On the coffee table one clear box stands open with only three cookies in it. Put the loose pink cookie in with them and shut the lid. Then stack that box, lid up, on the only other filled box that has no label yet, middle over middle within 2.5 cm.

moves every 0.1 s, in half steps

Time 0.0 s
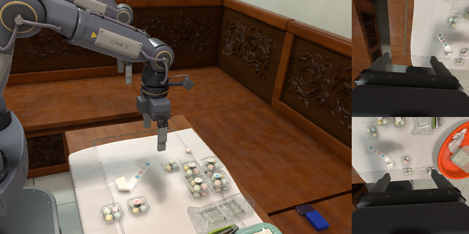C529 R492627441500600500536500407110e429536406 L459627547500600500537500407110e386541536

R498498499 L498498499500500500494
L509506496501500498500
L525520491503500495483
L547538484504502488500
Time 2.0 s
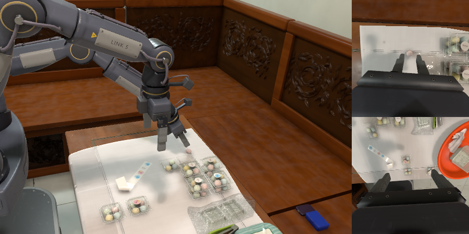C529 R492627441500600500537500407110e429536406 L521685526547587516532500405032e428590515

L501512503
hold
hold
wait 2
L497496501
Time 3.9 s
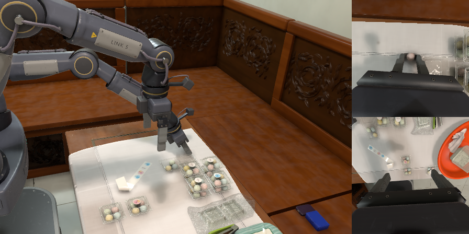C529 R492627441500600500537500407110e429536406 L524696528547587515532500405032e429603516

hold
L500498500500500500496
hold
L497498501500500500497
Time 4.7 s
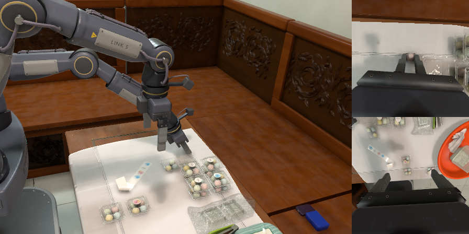C529 R492627441500600500537500407110e429536406 L524695527548586516532500405022e429603516

hold
hold
L499498502500500500496
L499498502500500500509
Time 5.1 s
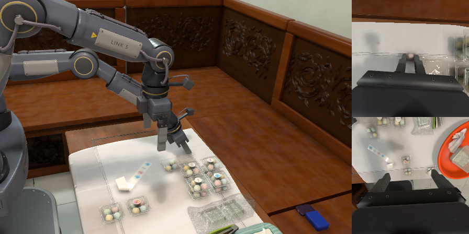C529 R492627441500600500537500407110e429536406 L524696528547587516532500405021e429603516

hold
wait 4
L498474499
L496452498500498500500
L489444487495488504500
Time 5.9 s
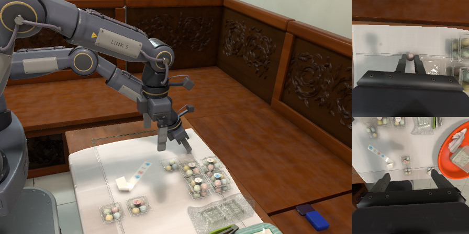C529 R492627441500600500537500407110e429536406 L524691528547587516532500405021e429599516

L477454479490478511500
L472470472486470513500
L470488471485468515500
L470498471487468516500
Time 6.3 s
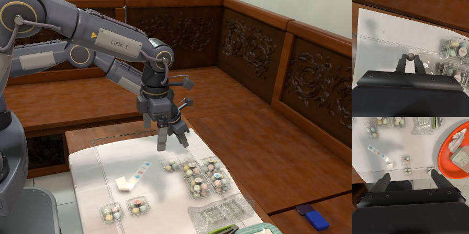C529 R492627441500600500537500407110e429536406 L519684522536592516550495414021e429592512

L468500470487468516500
L469500468485468515500
L469500468485468515500
L469500468485468515500
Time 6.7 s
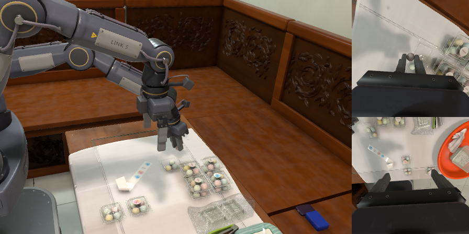C529 R492627441500600500537500407110e429536406 L513685516523596514568494427021e429593508

L469500468486468513500
L469500468485468515500
L469500468485468515500
L469500468486468513500
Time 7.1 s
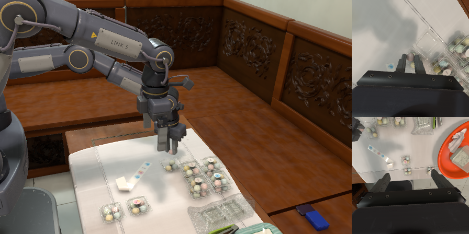C529 R492627441500600500537500407110e429536406 L506685509509599508584496446021e429594507

L473502470487472511500
L480510478490480511500
L488518489495488506500
L494512495
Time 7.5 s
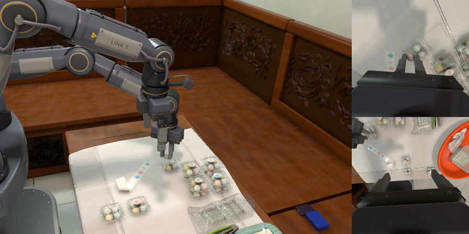C529 R492627441500600500537500407110e429536406 L502687504500600500593500464021e430597506

hold
hold
L499498502
L499500502
L501510503
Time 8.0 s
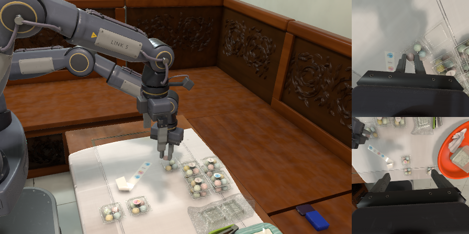C529 R492627441500600500537500407110e429536406 L501688503500600500593500464021e430597506

L502520501
L500524500
L499518502500500500510
L499508502500500500506
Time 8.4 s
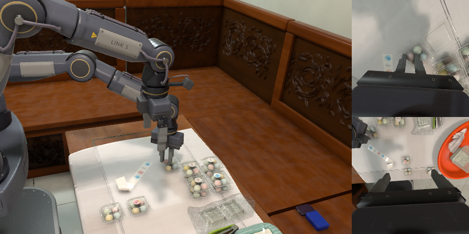C529 R492627441500600500537500407110e429536406 L502693503500600500593500464021e430602506

hold
hold
hold
hold
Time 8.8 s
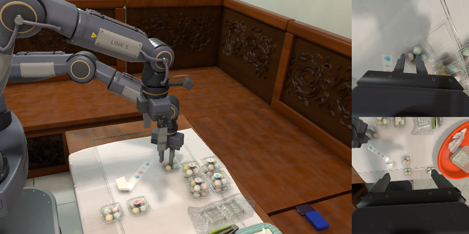C529 R492627441500600500537500407110e429536406 L502693503500600500593500464027e430602506

hold
hold
hold
hold
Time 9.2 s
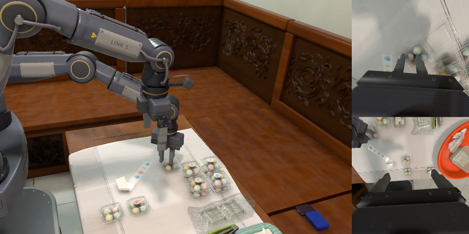C529 R492627441500600500537500407110e429536406 L502693503500600500593500464027e430602506

hold
hold
hold
hold
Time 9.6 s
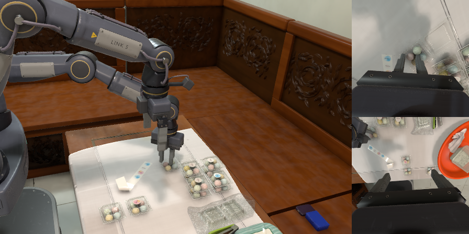C529 R492627441500600500537500407110e429536406 L502693504500600500593500464027e430602506

hold
hold
hold
hold
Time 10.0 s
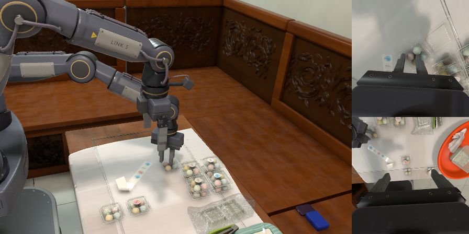C529 R492627441500600500537500407110e429536406 L502693504500600500593500464027e430602506

hold
hold
R497514514503500495495 L501478503497500496500
R498532530504500488485 L506458505495502493510
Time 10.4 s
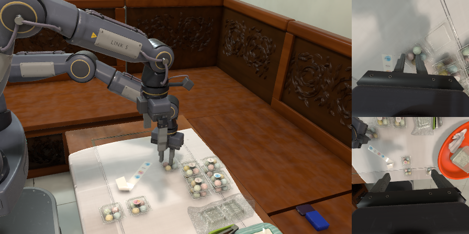C529 R492628442501600501536500407110e429536406 L502692504500600500593499464027e430601506

R497552550506498483500 L519458512491504482500
R495566563509498478475 L527474518485506472518
R495572567511500474500 L533482524483508468500
R495572570511500474476 L534482522483508467521
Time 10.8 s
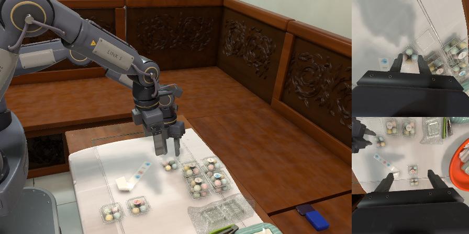C529 R491640452514599506537500407091e430537412 L507686507515598491591483461040e428591515

R495574570511498474500 L534484522482508466500
R494576573511498474489 L535486525480508465508
R495572571511498474500 L533490524482508466500
R495574570511498474490 L534490522483508467508
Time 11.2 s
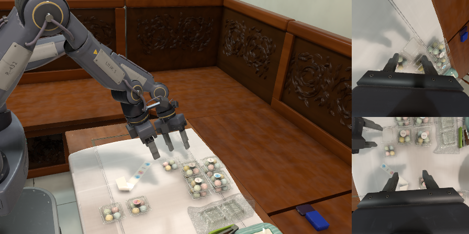C529 R490658469534593515538501408064e432542430 L515683512541588475579452460062e424590529

R495574570511500474500 L534490522482508466500
R495574570509500473491 L533494524482508466509
R495572570510498472500 L531496523482508466500
R500568565511498474495 L532494521482508466507
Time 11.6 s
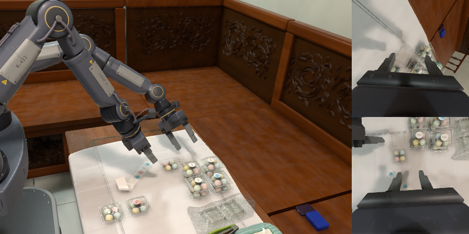C529 R490674484550584522539500408045e422557463 L523681517559571462562430464079e419602543

R506570557508500480500 L532496521483508467500
R512570547505500487500 L527504521486508470500
R517566533504500493500 L520518510490504481500
R521558524 L511528497
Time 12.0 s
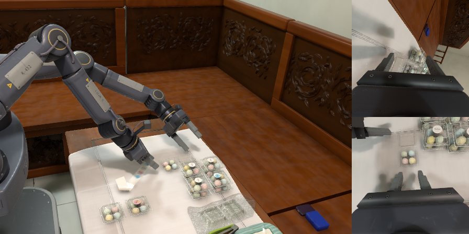C529 R492690495559577525539500408040e415578480 L529683521569554452545416470086e416619547

R521536515 L512518477
R518516509 L515504472
R510504503 L509498478
hold
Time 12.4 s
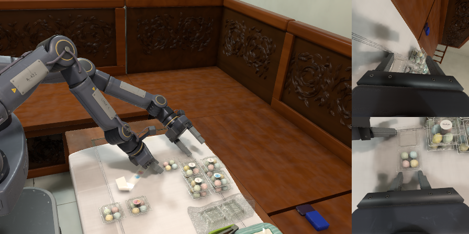C529 R496695497559577525539500408040e418584481 L531686517570553452544415470085e419623542

hold
hold
R500498500
hold
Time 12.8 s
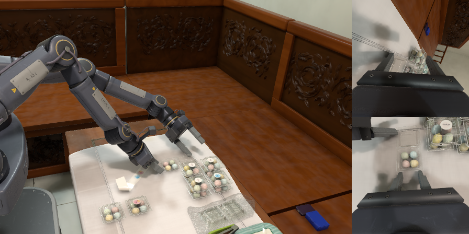C529 R496695498559577525539500408040e418584481 L531686517570553452544415470086e419623542

L499498497
hold
L499498497
hold
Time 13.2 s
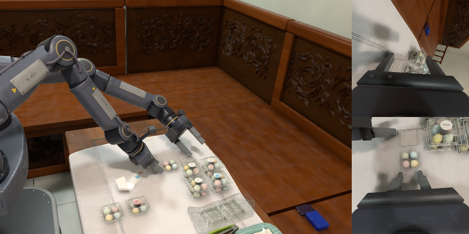C529 R496695498559577525539500408040e419584481 L531686517570553452544415470086e419623542

hold
hold
hold
hold
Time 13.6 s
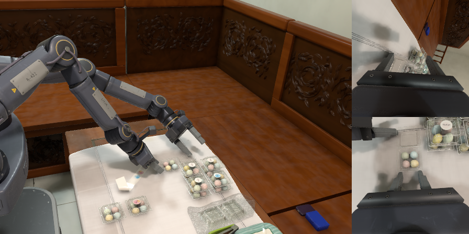C529 R496695498559577525539500408040e419584481 L531686517570553452544415470085e419623542

hold
L500488496501504498500
L499476493501506498500
L495464493500504500500
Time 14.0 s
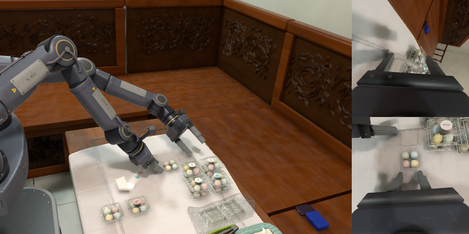C529 R496695498559577525539500408040e419584481 L532684516569553450543415469086e419622542

L488458492
L484458492e486466531
L486466493
L502494501
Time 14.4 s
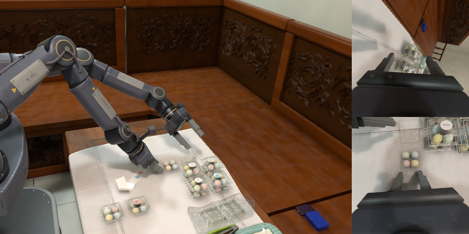C529 R496695498559577525539500408040e419584481 L529676515569553450543415469086e416614547

L520522506500502500500
L530536486
L530532468
L512502468500508500500
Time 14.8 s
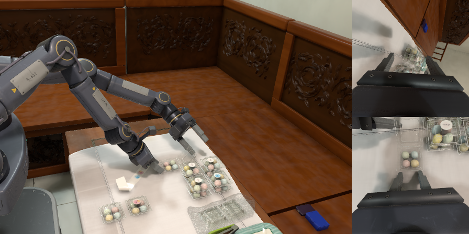C529 R496695498559577525539500408040e419584481 L535682512568553449543415469086e421623536

L490472479500518500500
L472452484501528498500
L460448477500536500500
L454458472503536504500
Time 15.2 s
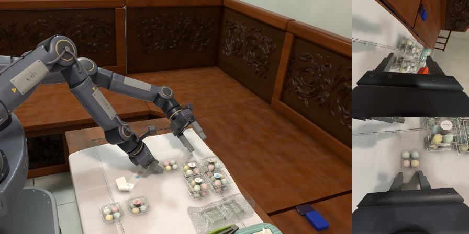C529 R496695498559577525539500408040e418584481 L530674508557553437536415461086e422619536

L452468466508534506500
L453482464513534509500
L453492464520532510500
L455502465521528511500
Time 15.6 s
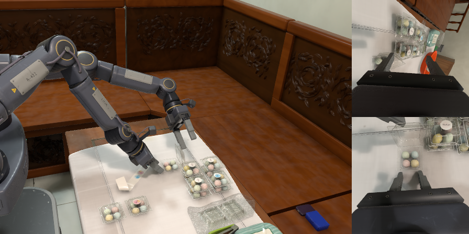C529 R496695498559577525539500408040e419584481 L520670501537562431529422445086e423612535

R498498499500500500512 L456510468523524512500
R493498496 L454524467528514512500
R487496495500500500526 L456538468532504512500
R485494494 L464546479528500512500
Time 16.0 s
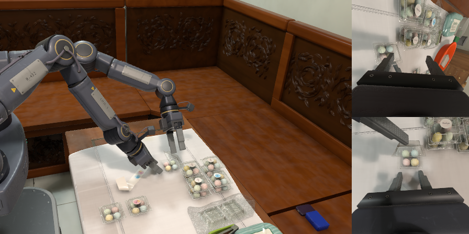C529 R494695497559577525539500408049e417583481 L511675494523578442529437427086e424603534

R484496492500500500535 L476546485522500509500
R484498492 L488536492513500505500
R487496495 L496524495
L498520499
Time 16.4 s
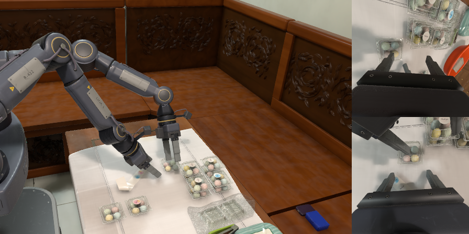C529 R491694496559577525539500408084e415583482 L508682492520585451531447421085e425602531

L498524499
L498524499
hold
hold
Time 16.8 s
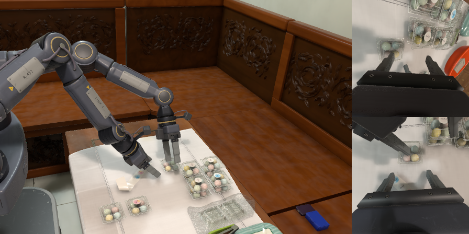C529 R491694496559577525539500408084e415583482 L508684492519585451532448421084e425603530

L498498499
L497478505
L485460528
L472446555
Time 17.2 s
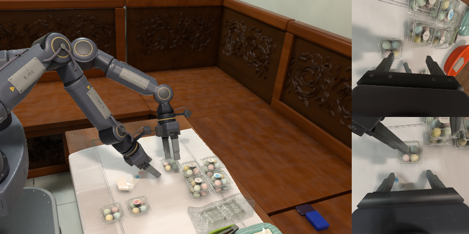C529 R491694496559577525539500408084e415583482 L507680494519585451531447421086e424599533

R502498501497500505500 L461446575
R510500503496502512500 L458452582e457460566
R519502507493504519500 L456454585e454464562
R523502507490506524500 L458456582e456470554
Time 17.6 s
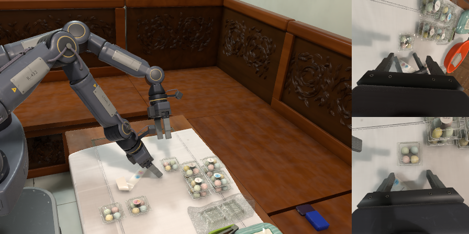C529 R493695497553582522538500407084e423579476 L498669512520585451531447421086e415589547

R527498509490506528500 L460458578e458474546
R528496510490506528500 L463462571
R535496511492506525500 L471470552
R537500512494504517500 L480480535
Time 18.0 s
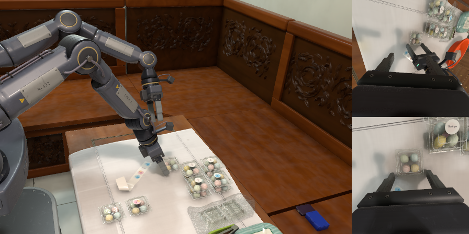C529 R499695499538591514534500406084e441578461 L491662526520585451531447421086e406583556

R534504509497502510500 L490492515
R525504508 L497496505
R514500503
R504500502
